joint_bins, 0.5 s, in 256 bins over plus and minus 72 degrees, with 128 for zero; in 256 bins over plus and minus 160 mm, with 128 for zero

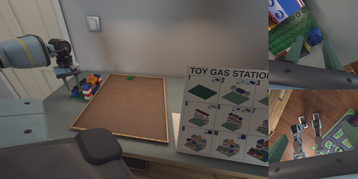R joints 139 39 -79 129 -64 98 -86, 339 -135 178, 0 0 -100, 0 -100 0, 110. L joints 96 115 -71 92 -80 87 -115, 246 704 70, 0 0 -100, -100 6 0, 41. Torso joints 364. Base. Head 53 34. Camera 182 71 423, 50 66 -57, 80 -60 0

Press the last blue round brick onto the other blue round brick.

128 128 128 128 128 128 128 255 121 119 163 131 129 154 145 95 128 128 128 128 128 128
